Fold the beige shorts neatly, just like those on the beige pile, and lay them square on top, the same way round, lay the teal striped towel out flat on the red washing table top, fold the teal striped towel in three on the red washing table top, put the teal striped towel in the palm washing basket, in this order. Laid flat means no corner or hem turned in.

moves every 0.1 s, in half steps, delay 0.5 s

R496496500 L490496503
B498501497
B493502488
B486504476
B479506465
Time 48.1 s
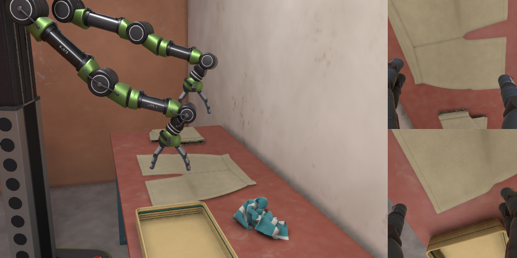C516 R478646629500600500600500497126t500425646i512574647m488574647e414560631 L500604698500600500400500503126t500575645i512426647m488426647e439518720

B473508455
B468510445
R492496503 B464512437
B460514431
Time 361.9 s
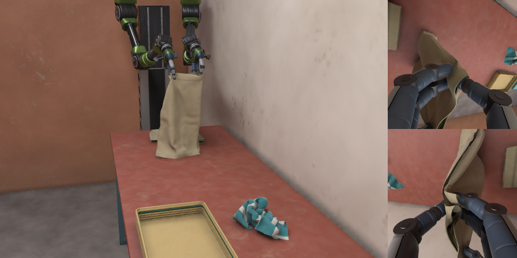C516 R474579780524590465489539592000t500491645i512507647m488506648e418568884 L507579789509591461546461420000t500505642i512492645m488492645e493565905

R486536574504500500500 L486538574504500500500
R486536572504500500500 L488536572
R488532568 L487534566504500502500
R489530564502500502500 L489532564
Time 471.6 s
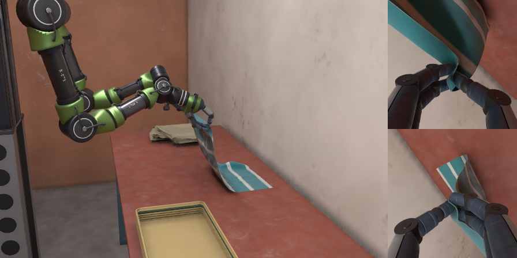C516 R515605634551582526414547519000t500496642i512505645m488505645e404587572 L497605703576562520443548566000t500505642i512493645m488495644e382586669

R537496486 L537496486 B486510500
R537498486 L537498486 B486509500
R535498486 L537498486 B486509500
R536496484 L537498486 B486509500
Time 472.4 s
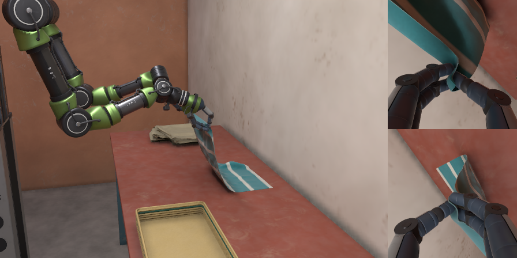C516 R515605634551582526414547519000t500496642i512505645m488505645e399584580 L497605703576562520443548566000t500505642i512494645m488495644e380582674

R531498488 L531498488 B488508500
R529498487 L529496487 B489508500
R529498489 L529498489 B489507500
R527498489 L527498491 B490507500
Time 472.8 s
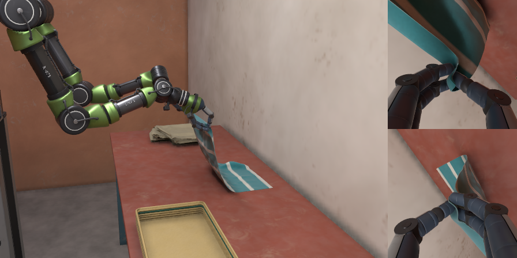C516 R515605634551582526414547519000t500496642i512505645m488505645e396582583 L497605703576562520443548567000t500505642i512493645m488495644e380579675

R525498489 L525498491 B490507500
R523496489 L523496491 B491506500
R521498492 L519498492 B492505500
R519498492 L519498492 B493505500
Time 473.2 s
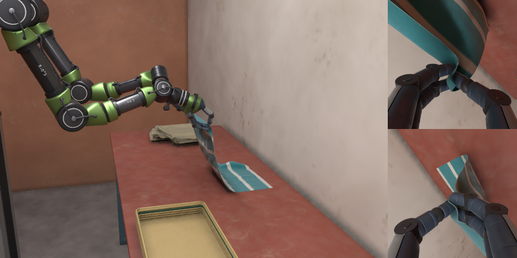C516 R515605634551582526414547519000t500496642i512505645m488505645e395581585 L497605703576562520443548567000t500505642i512493645m488495644e379577677

R519498492 L517498492 B493505500
R515498492 L515498492 B494504500
R511498495 L511498495 B495503499
R509498495 L509498495 B495503500
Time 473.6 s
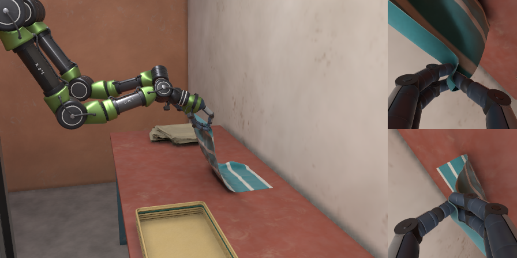C516 R515605634551582526414547519000t500496642i512505645m488505645e394579587 L497605703576562520443548566000t500505642i512493645m488495644e379574678

R507496495 L507498495 B496503500
R506496495 L506498495 B497502500
R504498498
hold
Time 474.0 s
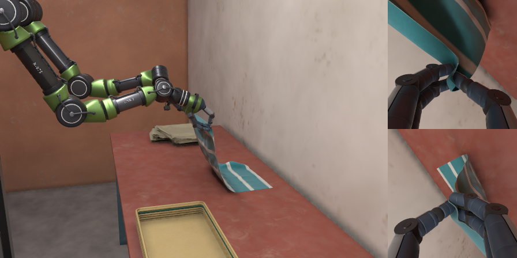C516 R516605634551582526414547519000t500496642i512505645m488505645e393578589 L498605703576562520443548567000t500505642i512493645m488495644e379572679

hold
hold
L498498500
hold
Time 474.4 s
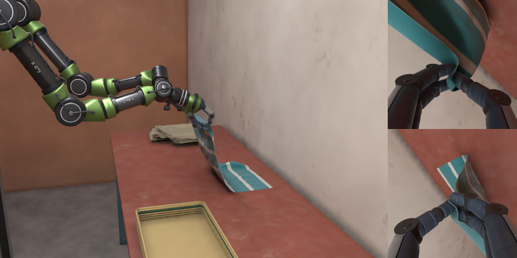C516 R516605634551582526414547519000t500496642i512505645m488505645e393577589 L498605703576562520443548567000t500505642i512493645m488495644e379571679

hold
hold
hold
R488502497 L488502497
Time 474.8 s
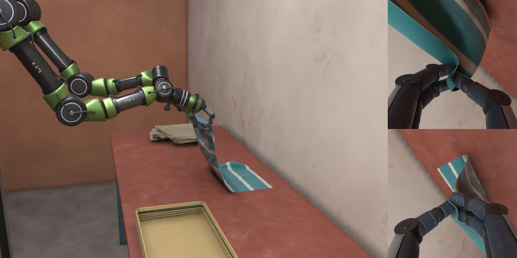C516 R516605634551582526414547519000t500496642i512505645m488505645e393577589 L498605703576562520443548567000t500505642i512493645m488495644e379571679

R475506493 L475506495498498500500
R463512490500502500500 L463512490
R454512489 L456514489496498500500
R448518488 L452518487496498500500
R446522488502502498500 L450522488496498500500
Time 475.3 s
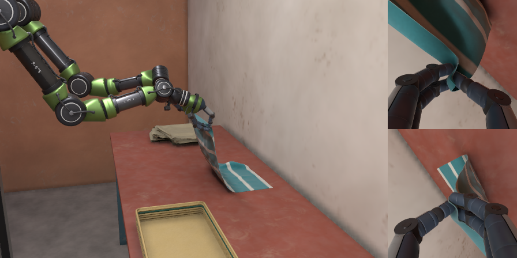C516 R516605634551582526414547519000t500496642i512505645m488505645e393578589 L498605703576562520443548567000t500505642i512493645m488495644e379571679

R444526486502504498500 L446526486496496502500
R440528485 L442530486496496502500
R438532483500504500500 L440532485496496502500
R436536483 L440536485494496503500
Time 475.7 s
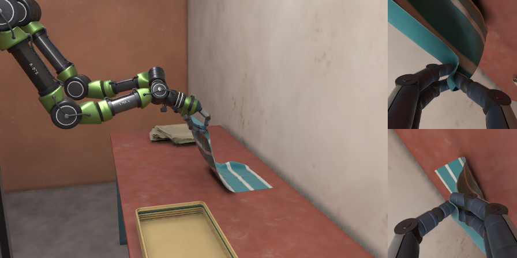C516 R510608632551582526414547520000t500496642i512505645m488505645e386581587 L492608701576562520442549565000t500505642i512493645m488495644e372575678

R436538485500504500500 L440538485
R438540485 L440540485496498502500
R438544485 L440542485496498502500
R440546483500502500500 L442544486496496502500
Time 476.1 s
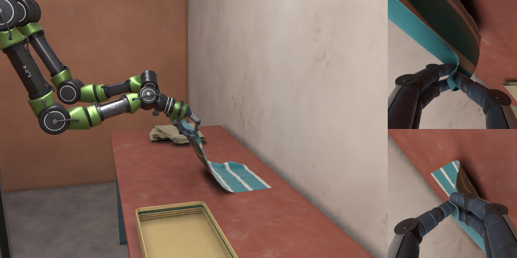C516 R501612630552581525415548522000t500496642i512505645m488505645e378584584 L484612699575563520441550563000t500505642i512494645m488495644e366579678

R440548485 L444546486496496502500
R442548486500502500500 L446548486496498502500
R444548486 L448550486496498502500
R448550486500502500500 L450548488496498502500
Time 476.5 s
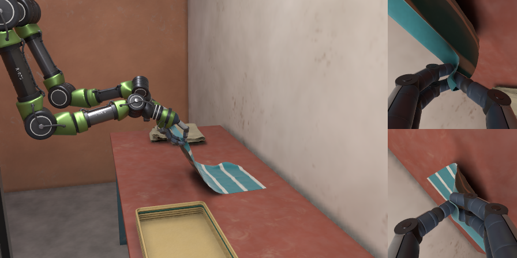C516 R489620627553581524415548523000t500496642i512505645m488505645e365588579 L472620696573565519439551560000t500505642i512494645m488495644e354584677

R452548487500502500500 L454546489496498502500
R456546489 L457544491496498502500
R461542490500502500500 L463542492496498502500
R465540492 L467538492
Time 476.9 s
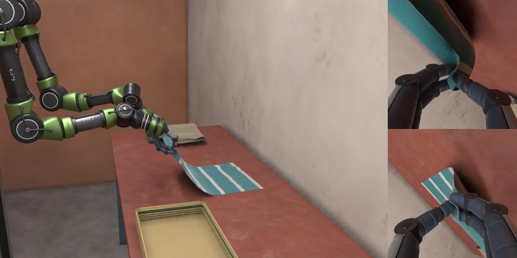C516 R479627625553581524416548524000t500496642i512505645m488505645e358589575 L463628694572567519437551558000t500505642i512494645m488495644e348586677

R471534493 L473534493498498502500
R475528493 L477528495
R483518496 L485518496498500502500
hold
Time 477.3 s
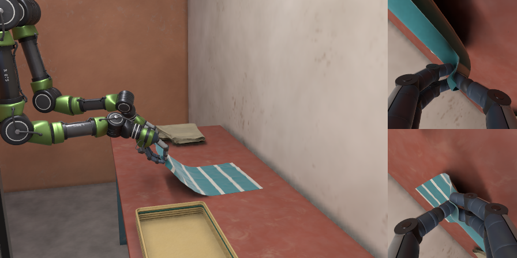C516 R471636622553581523416548525000t500496642i512505645m488505645e351589572 L455636691571568519435552556000t500505642i512494645m488496644e340587677

hold
L496498500
hold
hold
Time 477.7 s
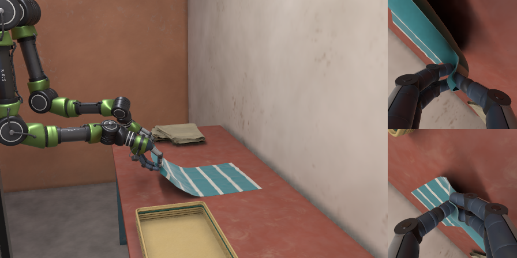C516 R466643621553581523416548526000t500496642i512505645m488505645e348589570 L450643690570569519434552555000t500505642i512494645m488496644e337588677

hold
hold
R498498500 L498500502
hold
hold
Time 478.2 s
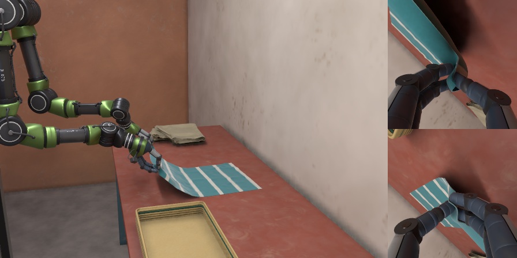C516 R465644621553582523416548526000t500496642i512505645m488505645e347589569 L449644690569570518434552555000t500505642i512494645m488496644e336588677

hold
R492506499 L492504497
R483512496 L485512496500498500500
R477522495 L477520495
R473526493 L473526493498498500500
R469532491 L471530491
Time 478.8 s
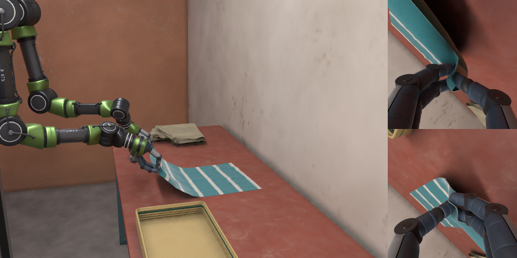C516 R465644621553582523416548526000t500496642i512505645m488505645e347589569 L449644690569570518434552555000t500505642i512494645m488496644e336588677

R465534492502502498500 L469534491498498502500
R465538490 L465538492498498502500
R463542490 L465542492496498502500
R463544490 L465544492
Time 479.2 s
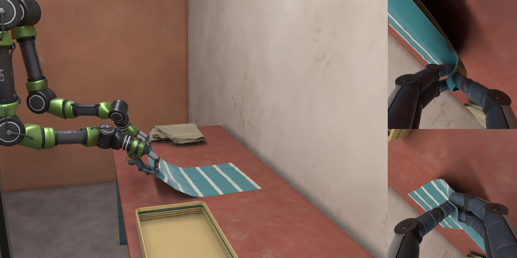C516 R462647620553582523416548526000t500496642i512505645m488505645e346589569 L446647690569570519433551554000t500505642i512494645m488496644e335588677

R463546490 L465546492496498502500
R465546490500500498500 L465546492496498502500
R467546492 L467544492496498502500
R469544493 L469544491496498502500
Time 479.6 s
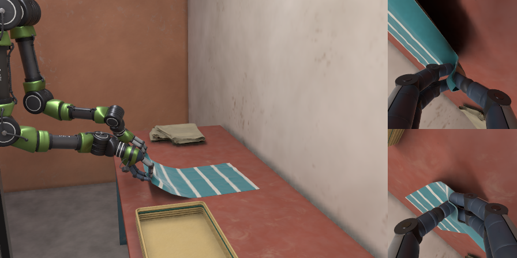C516 R456653619554581523417548527000t500496642i512505645m488505645e343589566 L441653688568571518432551553000t500505642i512494645m488496644e331589678

R471544493502500498500 L473544493
R473540493 L475540495498498502500
R475538495 L479536494498498502500
R479532496 L481530496498498502500
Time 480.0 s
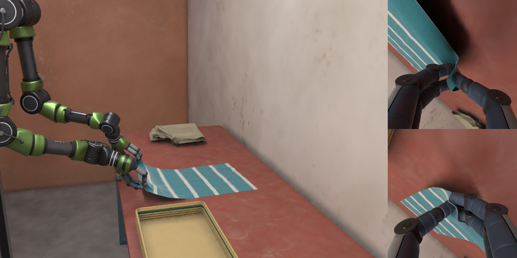C516 R450662617555581523417549527000t500496642i512505645m488505645e341588565 L435662687567572517431552551000t500505642i512494645m488496644e328589678

R485524496 L485524496498498502500
R490514497 L490516497
hold
hold
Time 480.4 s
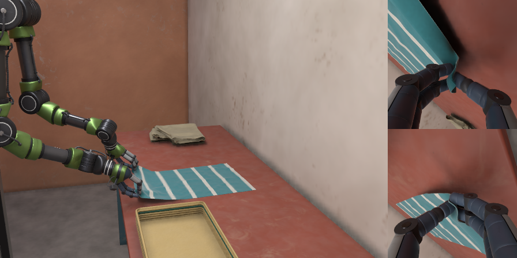C516 R445671616556580523417550527000t500496642i512505645m488505645e341588564 L430671685566574517429551549000t500504642i512494645m488496644e326589678

hold
L496498500488504501500
R500500500 L492498503478510500500
L490500503472512501500
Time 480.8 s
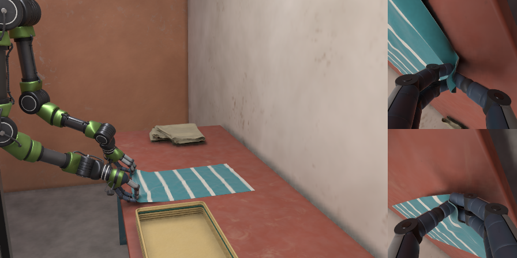C516 R443674615556580523417550527000t500496642i512505645m488505645e341588564 L428674685565574517429551548000t500504642i512494645m488496644e326589678

L490500503470514501500
R498500500 L490500501470514501500
L490500503470514501500
L490500503470512499500
